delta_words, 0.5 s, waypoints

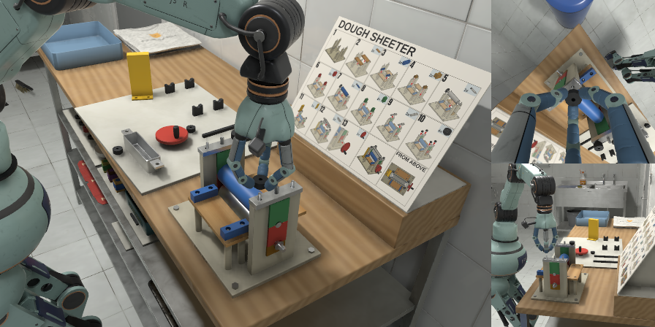R 36 430 595, -2 100 0, -77 -1 64, 21, tips 0 -18 147, 16 9 146, -16 9 147. Base. Camera 660, 1 56 83, 100 -2 0

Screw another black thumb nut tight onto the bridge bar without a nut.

R down 5 tipaway 0 close 15t500509496i489495495m513493494
